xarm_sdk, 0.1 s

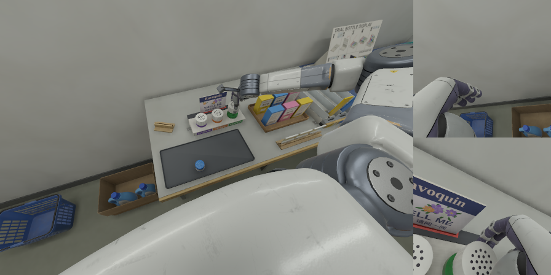R 522 -391 98, 0 0 -100, 88 -47 0, 53, tips 14 12 124, 24 81 125, 7 80 125, -10 42 56, -22 42 51. L 420 306 451, 0 0 -100, -93 -36 0, 96, tips 15 12 123, 21 -106 124, 4 -106 125, -13 -107 122, -28 -104 102. Base. Head -26 57. Camera 113 -31 605, 49 -24 -84, -44 -90 0
right.set_servo_cartesian([521.9, -390.6, 97.5, 179.7, 0.1, 61.9])
right.set_gripper_position(470)
right.move_thumb(14.4, 12.3, 124.3)
right.move_index(23.7, 80.5, 125.3)
right.move_middle(6.5, 80.3, 125.1)
right.move_ring(-10.0, 42.3, 56.2)
right.move_little(-21.9, 42.0, 51.0)
left.set_servo_cartesian([420.2, 305.6, 450.7, 180.0, 0.2, -68.8])
left.set_gripper_position(850)
left.move_thumb(15.0, 12.0, 123.1)
left.move_index(21.1, -105.7, 124.2)
left.move_middle(4.0, -106.2, 125.3)
left.move_ring(-12.6, -106.9, 121.5)
left.move_little(-28.2, -104.4, 102.2)
base.move(0.0, 0.0, 0.0)
head.move(-26.1, 57.0)

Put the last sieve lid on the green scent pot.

right.set_servo_cartesian([521.8, -390.6, 86.5, 179.7, 0.1, 61.8])
right.set_gripper_position(339)
right.move_thumb(15.2, 30.4, 122.3)
right.move_index(22.7, 70.8, 124.4)
right.move_middle(6.4, 71.1, 123.4)
right.move_ring(-10.4, 41.7, 56.6)
right.move_little(-21.6, 42.1, 51.2)
base.move(-0.1, -0.2, 0.0)
